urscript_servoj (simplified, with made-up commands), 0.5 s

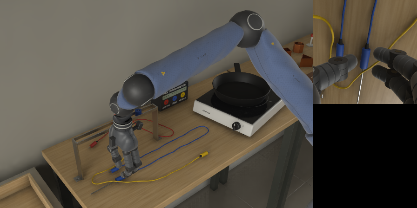R joints 134 4 -112 92 -69 39 11, 717 156 915, 7 1 -100, -97 22 -7, 23, tips 0 -23 177, 15 22 178, -15 22 178. Torso joints 343. Base. Camera 127 800 1727, 48 -69 -54, -83 -56 -1
servoj([2.3409, 0.0665, -1.9524, 1.6080, -1.2056, 0.6804, 0.1840])
rq_move(217)
set_thumb([0.000, -0.023, 0.177])
set_index([0.015, 0.022, 0.178])
set_middle([-0.015, 0.022, 0.178])
set_torso([0.343])
set_base([0.000, 0.000, 0.0000])

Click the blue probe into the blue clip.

servoj([2.3131, 0.0427, -1.9586, 1.5440, -1.2428, 0.7513, 0.2179])
set_base([0.000, 0.000, 0.0002])
